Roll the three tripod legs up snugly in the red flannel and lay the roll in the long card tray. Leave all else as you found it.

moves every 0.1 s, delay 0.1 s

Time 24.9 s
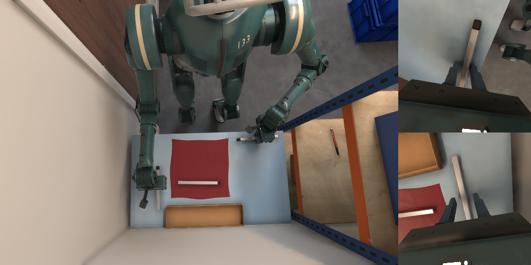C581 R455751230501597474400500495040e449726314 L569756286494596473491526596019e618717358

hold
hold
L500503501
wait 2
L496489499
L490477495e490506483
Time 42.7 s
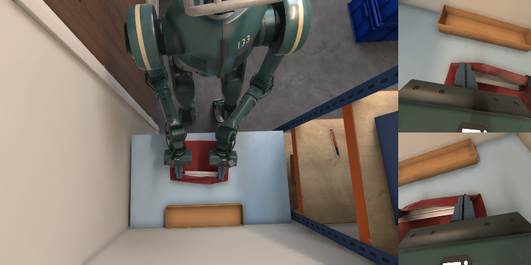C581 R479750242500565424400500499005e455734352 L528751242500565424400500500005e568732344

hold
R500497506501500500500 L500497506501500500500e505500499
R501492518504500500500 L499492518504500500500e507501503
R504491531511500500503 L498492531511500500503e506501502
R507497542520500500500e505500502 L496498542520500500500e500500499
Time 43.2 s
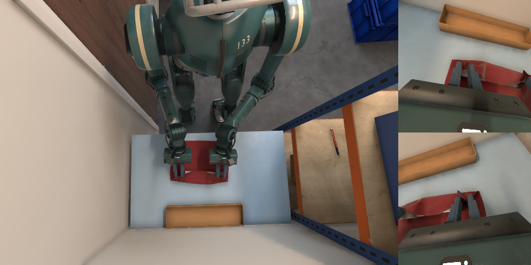C581 R480748247500568427400500499016e455734355 L527749247500568427400500500016e570732345

R508503547525500500505e501501494 L496503547525500500504e496499496
R508505548527500500500e500501491 L495505548527500500500e494499494
R506506544523500500500e496500492 L496507544523500499500e496499496
R505508536516500500500e493500500 L497509537516500499500e503499499
R502510527510500500500 L498511528510500500500e508501503
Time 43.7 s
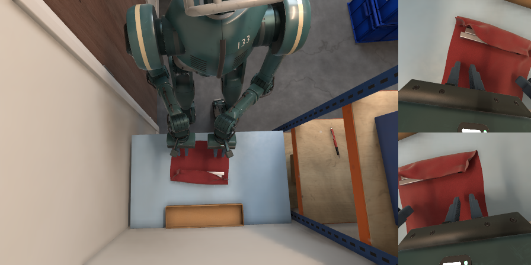C581 R483749268500590457400500499022e455734353 L525751268500590457400500499022e569732343

R501510520506500500500 L499510519506500500500
R500508512 L500508512
hold
R500501501 L500501501
hold
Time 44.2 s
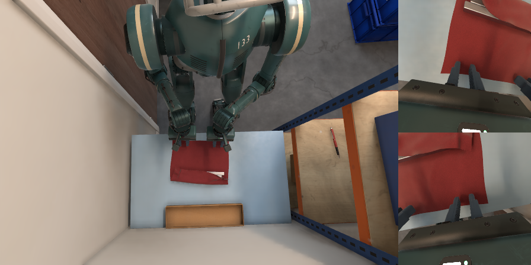C581 R484753278500594466400500500022e453734357 L524755278500594466400500499022e571733346

hold
R493502500 L506502500
R481504500 L517504500
R479506501 L520507500
R489508501 L511508500
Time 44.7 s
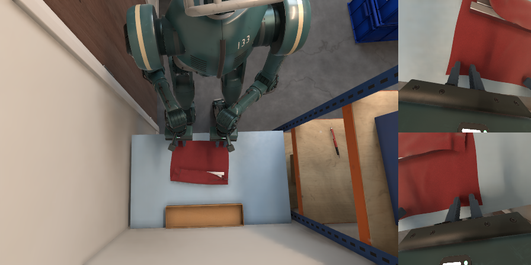C581 R479754277500594466400500500022e451733358 L529756278500594466400500499022e573733347

R497507500 L503507499
R499505500 L500505499
R500503500
L500503500
R501503500500500500490 L499502500500500500490
R503502500 L497502500
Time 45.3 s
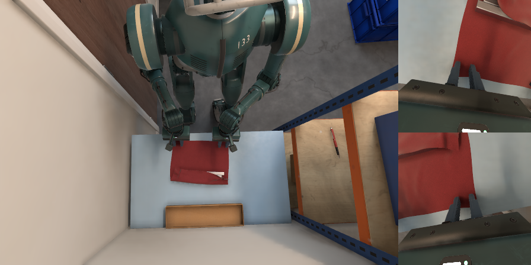C581 R477757278500594466400500499022e449733361 L530758278500594466400500499022e576733348

R505502500501500500490 L495501500500500501490
R506502500501500500494 L494501500501500501494
R506502500500500499494 L494502500501500500494
R505502500 L496502500
R504502500 L497501500
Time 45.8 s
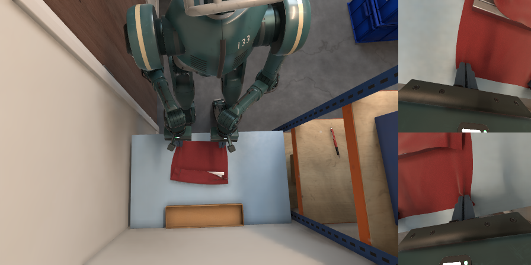C581 R479757278500594465400500500002e450733360 L528758278500594466400500499002e574733348

hold
hold
hold
R501493497499500500500 L499493497498500500500
R501483493497500500500 L499483493496501500500
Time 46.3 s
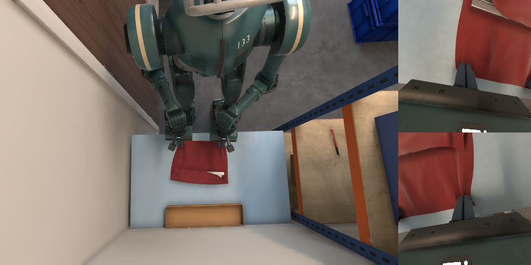C581 R480756277500594465400500500002e450733360 L528757277500594466400500499002e574733347

R500473487495500500500 L500472488493501500500
R500467483493499500500 L500467483492500500500
R500466476492499501500 L499466476492500500500
R501468470492500501500 L499468470491500500500
R501471465492500500500 L500470466491500500500
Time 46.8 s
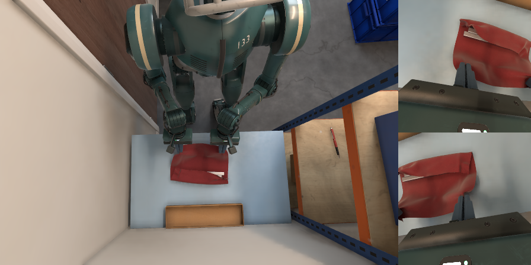C581 R480739266500589454400499499002e453734347 L527740267500588453400500500002e572731338

R500475463493500500500 L500474464493500500500
R500481460 L500480462496500500500
R501488459 L499487460500500500500
R501497459504500500500 L500497459504500500500
R500506460509500500500 L499505460508500500500
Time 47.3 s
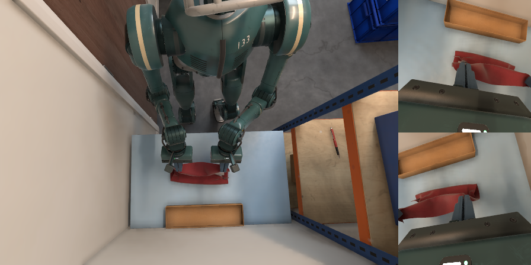C581 R481731248500586449400499499002e457733331 L527731248500586449400500500002e568725326

R500514462512500500500 L499514462512500500500
R500520465514500500500 L500520465515500500500
R500524472515500500500 L500524471516500499500
R500525478515500500500 L500524477515500499500
R501522485513500500500 L500521485512500500500
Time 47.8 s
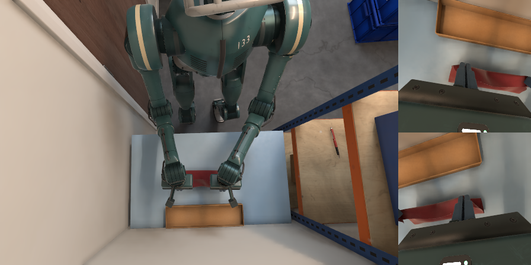C581 R481740229500596472400500499002e462725310 L527741230500596471400500499002e561713309

R501517490509500500500 L500517491509501500500
R500509496505500500500 L501510496505500500500
R499503499
L500501500500500500500
hold
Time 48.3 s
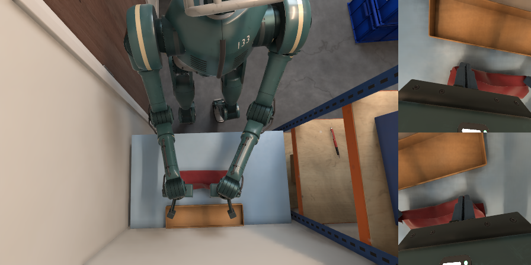C581 R481746226500599484400500499002e464720303 L527746226500598482400500500002e557706303

L500500500
R500500500500500500514 L500500500500500500514
hold
hold
hold
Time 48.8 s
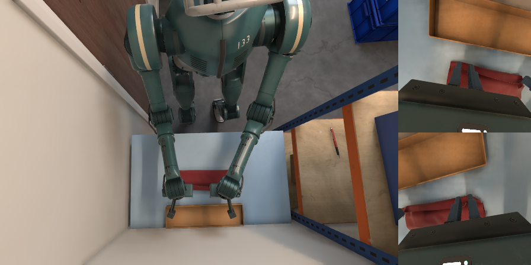C581 R481746226500599484400500499016e464720303 L527746226500598483400500500016e557706303

R501499500500498500504 L501499501
R503494504500490500500 L503494503499500500500
R506490507499480500505 L506489506498500500505
R508493508500474499500 L512491508495500500500
R509498507500471499505 L519495508493500500504e522518514
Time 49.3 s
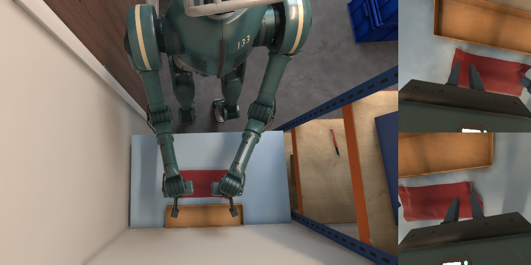C581 R483743228503599483402500480025e462720303 L529743228500598480400500500021e559707304

R509500507500469500500 L526498510491500500500
R510501507500469500505 L529497511490500501505
R510501507500469500500 L528497514491500501500
R510501506500469499505 L526496516493500500504
R510501506500469499500 L523496521495500500500
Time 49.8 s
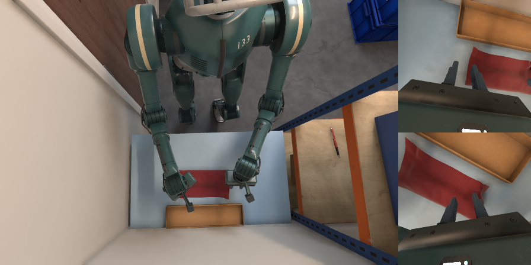C581 R488743231512599488429500430039e457720302 L543741234499593464400499500034e572718315

R510501507500469499507 L520496524496500500503
R511502508500470500500 L516496526
R513503509500470500512 L512496526
R517504512501470500500 L509497523501499500500
R522505514501471499516 L508497520501499500503
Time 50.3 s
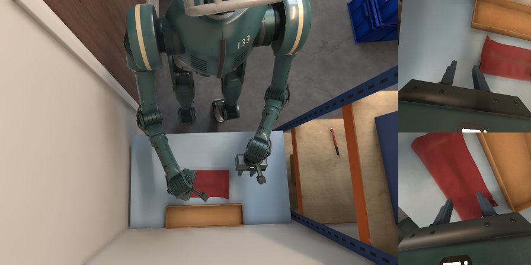C581 R495745236516599498483501401059e453718299 L552738249500591459400500500037e582726328

R525506514500481499500 L507497517501500500500
R524506513500492500500 L505498514
R515504508500498500500 L503500508
L501500502
hold
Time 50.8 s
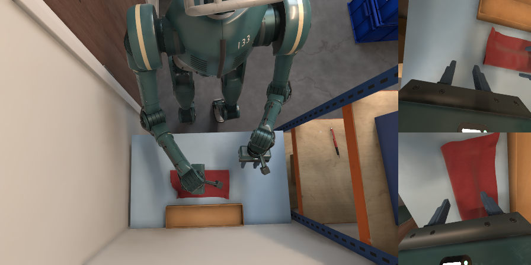C581 R504747241517599501501501400072e456718300 L554738255500592460400500500040e584727332

hold
R500508502
R500515504
R500517504
R500515502
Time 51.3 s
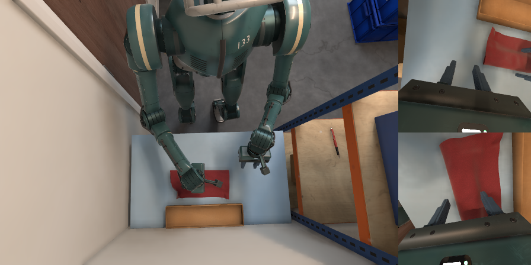C581 R504751242517598501501501400072e455720301 L554738255500592460400500500040e584727332

R500512500
R500510500
R500506500
hold
hold
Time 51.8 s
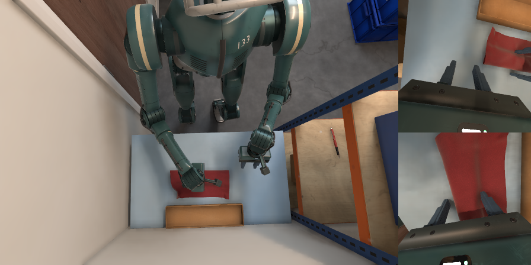C581 R504756243517599501501501400072e455721303 L554738254500592460400500500040e584727332

R500500500500500500497
hold
R500500500500500500497
hold
R500500500500500500497
hold
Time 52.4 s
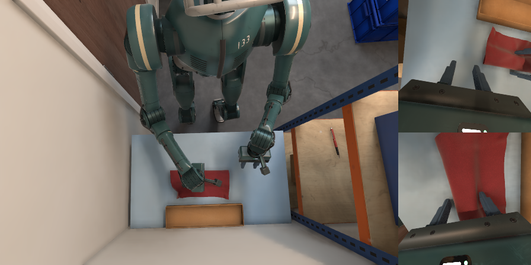C581 R504756242517599501501501400063e455721303 L554738254500592460400500500040e584727332

R500500500500500500497
hold
R500500500500500500497
hold
R500500501500500500497
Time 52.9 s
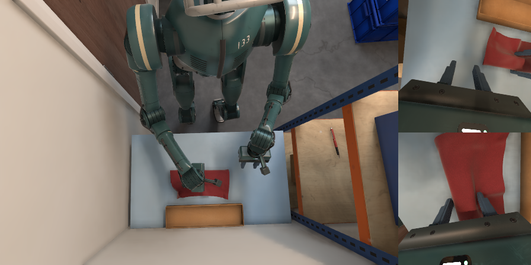C581 R504756242517599501501501400057e455721303 L554738254500592460400500500040e584727332

hold
R500501500500500500497
hold
R500500500500500500497
hold
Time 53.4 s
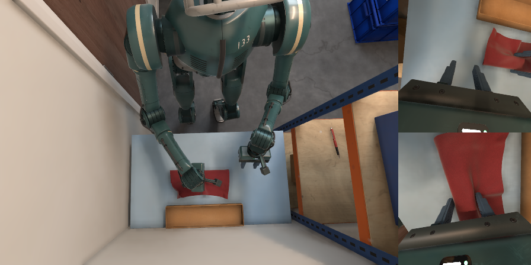C581 R504756243517599501501500400051e455721303 L554738254500592460400500500040e584727332

R500500500500500500497
hold
R500500500500500500497
hold
hold
